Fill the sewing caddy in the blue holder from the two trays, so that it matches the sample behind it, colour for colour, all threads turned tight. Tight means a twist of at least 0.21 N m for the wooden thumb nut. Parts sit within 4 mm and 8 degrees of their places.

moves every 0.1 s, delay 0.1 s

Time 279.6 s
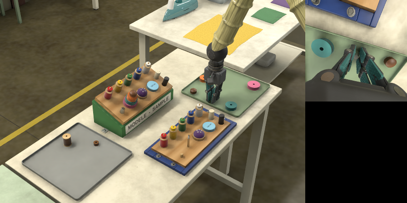C537 R563791652500600500422500563013e599624618

R499477495
R497471490
R492468479
R487469469
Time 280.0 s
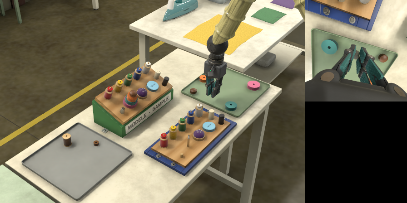C537 R562781649500600500422499563013e603617613

R484475461
R483481457e492484464
R482487456
R481491455
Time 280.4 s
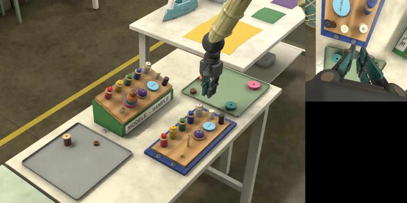C537 R555770631500600501422499563013e601608597

R481494454
R482496454
R481498454
R481499453
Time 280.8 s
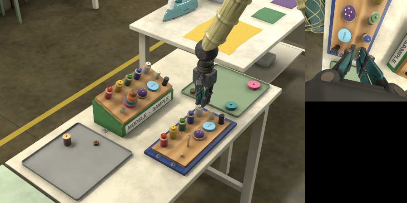C537 R546768611500600501422500563013e595605583

R481499453e486499468
R481499454
R480500454
R480501454
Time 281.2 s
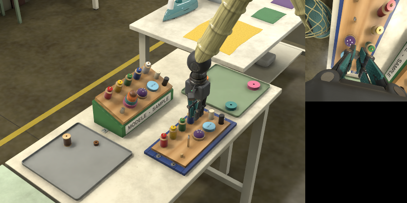C537 R537768590500600501422500563013e589604568

R481501455
R481502455
R482507456
R483514460e482512472
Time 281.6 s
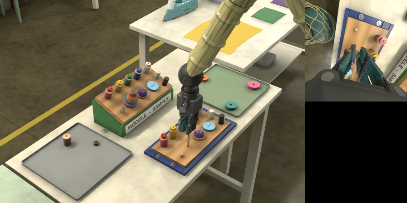C537 R529769570500600501422500563013e583605554

R487521470e479515480
R491524480e479516492
R496521491e484514501
R499517497e488511503
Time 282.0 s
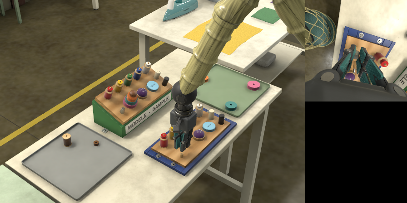C537 R524778558500600500422500563013e574611544

R500510499e492507503
R500505499e496504501
R500502499e499502500
Re500501500
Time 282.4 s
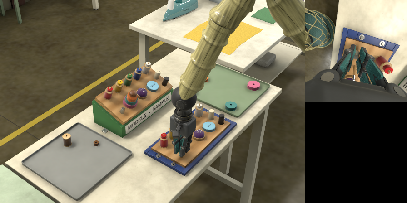C537 R523782557500600500422500563013e571615545

hold
hold
R500501500
R501503501499500499500
R501504501
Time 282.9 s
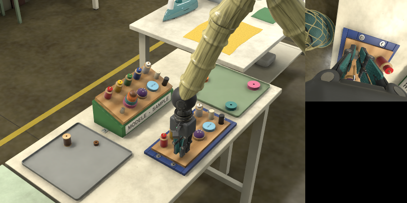C537 R523782557500600500422500563013e570615545

R500505500
R500507499
R500509499
R500508500
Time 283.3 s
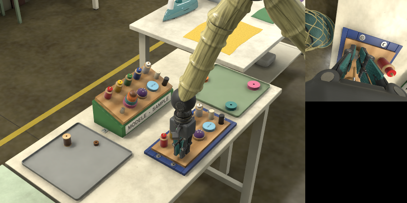C537 R524785557501600499422501563013e569617547

R500504501
R500501500
hold
hold
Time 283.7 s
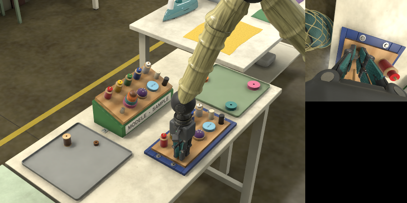C537 R523787558501600499422501563013e567619548

R500500500500500500511
hold
hold
hold
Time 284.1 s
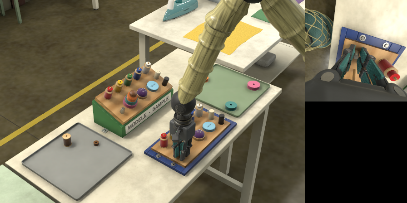C537 R523787558501600499422501563023e567619548

R500496500
R500490500
R501481500
R502471502
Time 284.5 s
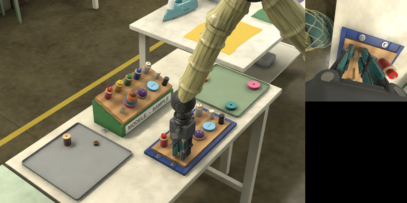C537 R523785558501600499422501563025e568617547

R508468511
R519470524
R526479535500500500503
R530490541
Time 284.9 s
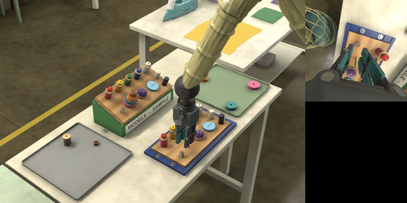C537 R528772563500600499422501563025e580608550

R531498543500500499506
R532500543e514495529
R532500543501500500505
R533500543
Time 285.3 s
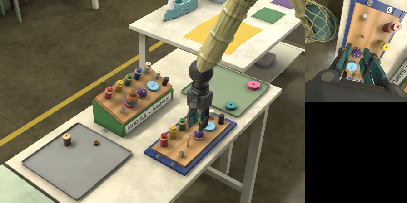C537 R541770582501600499422501563033e588603564

R532500543501500500505
R532500544
R532500544501500499505
R532499543
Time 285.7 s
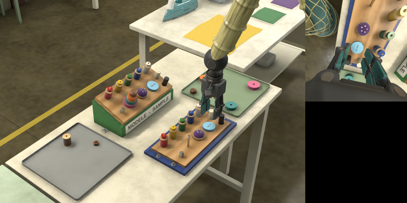C537 R556770601500600499422500563043e598602579

R532499543501500500505
R531500543e521501526
R532501544501500499506
R531500543
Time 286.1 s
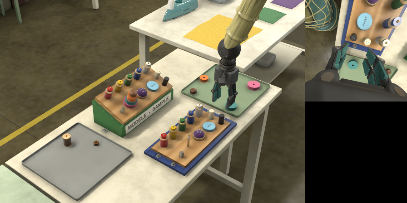C537 R570770620499600499422500563053e609602593

R532501543501500499506
R532502544501500500500
R532503545501500500504
R532504544
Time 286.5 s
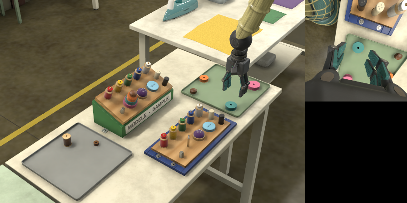C537 R585770639500600499422500563065e621604606

R531505544
R531507543e518511523
R531510543
R530513542
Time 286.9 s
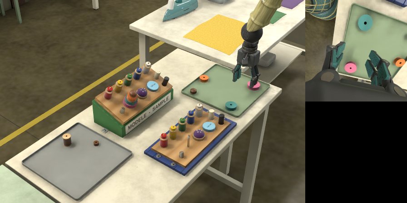C537 R599773659500600499422500563069e633608618

R526515537
R520518529e501516519
R514518520e491515514
R508516511
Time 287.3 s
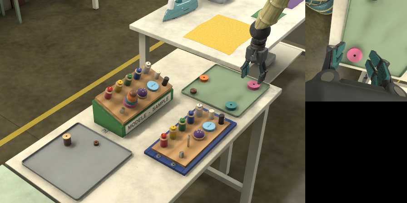C537 R610780674500600499422500563069e640615628

R504512505
R502507502
R500504500
hold
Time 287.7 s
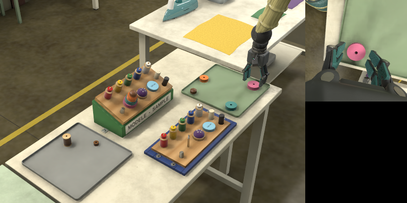C537 R613786678500600500422500563069e638620633

hold
hold
hold
hold
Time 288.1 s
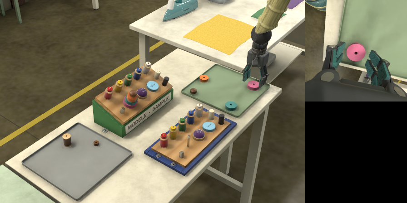C537 R613787678500600500422500563069e637620633

hold
hold
R500499499
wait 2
R500504500
R500509500
R500511500
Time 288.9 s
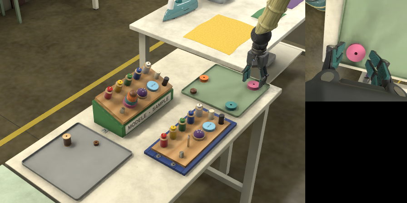C537 R613788678500600500422500563069e637621633

R500511500
R501508500
R501504499
hold
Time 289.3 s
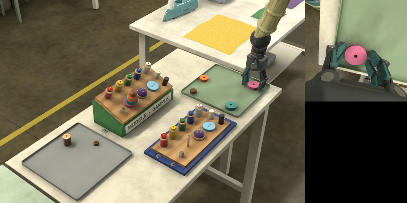C537 R613792678500600500422500563069e636624636

hold
R500499500500500500460
R500500500500500500460
R500500499500500500460
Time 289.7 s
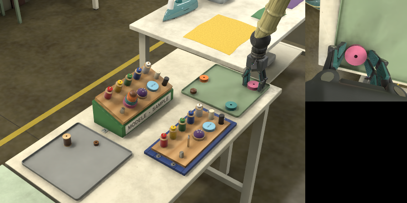C537 R613792678500600500422500563056e636624636

R500500499501500500490
R500498499501500500490
R500493499500500500490
R500486499
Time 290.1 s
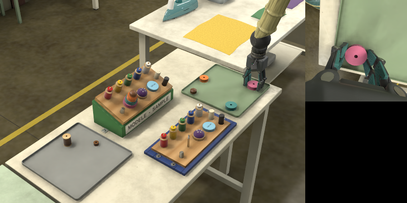C537 R613792678500600500422500563055e635624636

R497478496
R493471490
R485468480500501500500
R478470470
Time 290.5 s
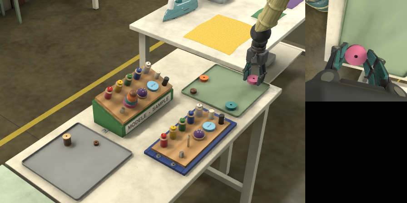C537 R611782676500600500422500563055e637617630

R474476463500501500500
R472482461e479483471
R470487461499501500500e477486472
R470491461499501500500
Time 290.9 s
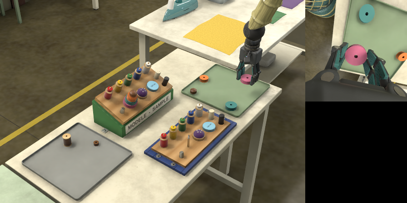C537 R599772659500600501423499564055e630608616

R470493460
R469494459
R469495459500501501500
R469497459
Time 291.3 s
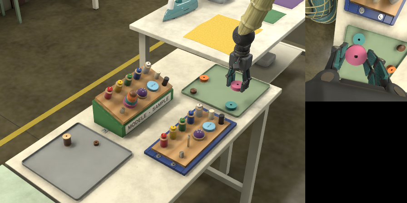C537 R585769642500600501424500565055e619603604

R470498460499501500500
R469499459
R469499459499501501500
R469500460e478499473
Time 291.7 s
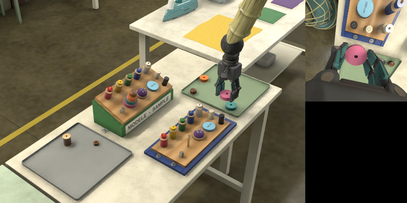C537 R571768624501600501425500566055e608601591

R469500460499501501500e477500471
R469500459e480501472
R469500459500501500500e482502473
R469501460e482503473
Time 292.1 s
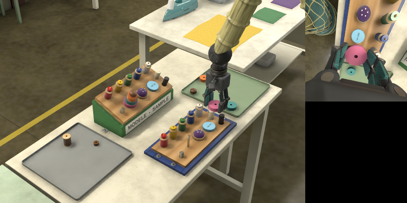C537 R558769606501600501426500567055e598601577

R468501460499501501500e483503472
R468501460499501501500e483504472
R469501460
R470501461499501501500
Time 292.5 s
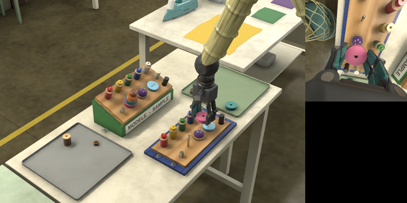C537 R544769588501600501427500568055e589603563

R474502467
R479502473
R483503480
R488503486500501500500
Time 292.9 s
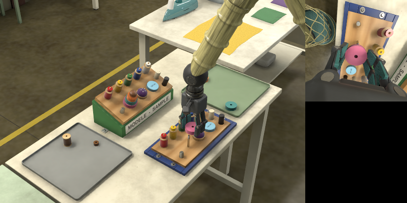C537 R533770574500600500427500569055e583605552

R493502492
R497502496
R499501499
hold
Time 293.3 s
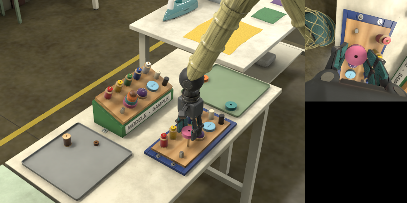C537 R531771571500600500428500569055e580607549

hold
hold
R500501500499500500500
R500503500
R500504500499500500500
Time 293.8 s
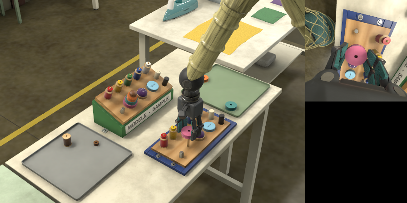C537 R530772571500600500428500569055e580607550

R500505499
R500507499
R500509500
R500513500
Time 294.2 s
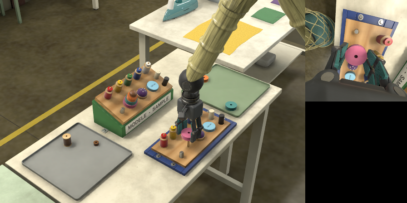C537 R530774571500600499428501569055e579609552

R500517500
R501520500
R500521500
R500518500
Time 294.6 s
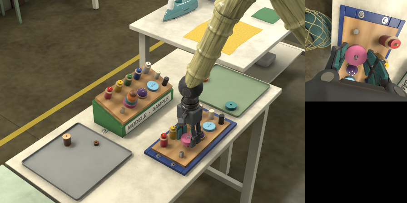C537 R530781571500600499428501569055e573613555

R500512499
R501507499
R500503499
R500501500
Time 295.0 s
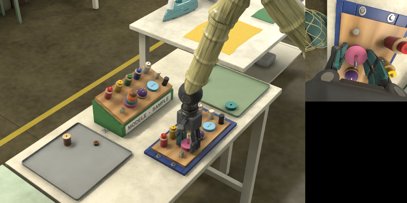C537 R530788571500600499428501569055e569617557

hold
hold
R500500500500500500510
R500500500500500500509
hold
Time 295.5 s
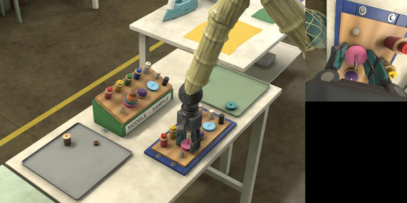C537 R530788571500600499428501569061e569618557

R500500499
R500496499e502498496
R500490500e507493494
R500480500e513486493
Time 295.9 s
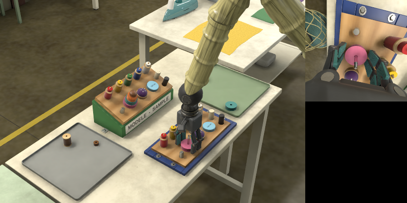C537 R530787571500600499428501569064e569617556

R501471499e520480491
R505468506e525478495
R514471518e527479505
R522479530e525483517
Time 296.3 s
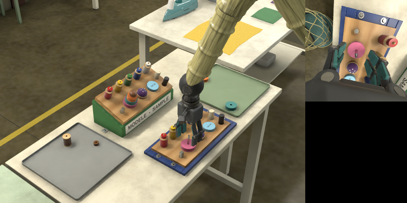C537 R531776572500600499428501569064e578610553

R528489539500501500500e521489526
R531496543e518493530
R531498543
R532499542501501499500
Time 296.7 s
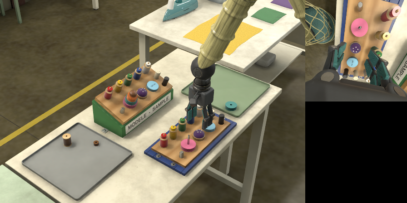C537 R543770588500600499428501570064e588604564

R532500543
R532500543501501500497
R532501543
R532503544
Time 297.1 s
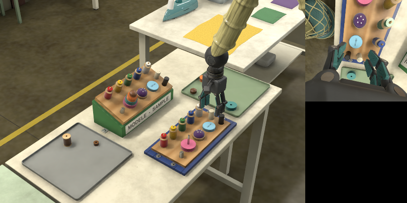C537 R557770607500600499429501571062e597602579

R531505543501501499500
R530509542
R529514541e508511530
R526519536501501500500
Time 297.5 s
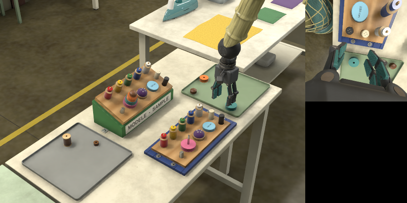C537 R571772626500600499430501571061e606604595

R520522527
R512521517
R506519509
R503514503
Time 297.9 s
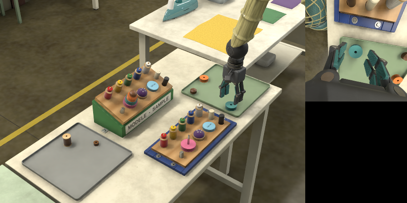C537 R580781638499600499431500572061e608611608

R501508500
R500504500
hold
hold
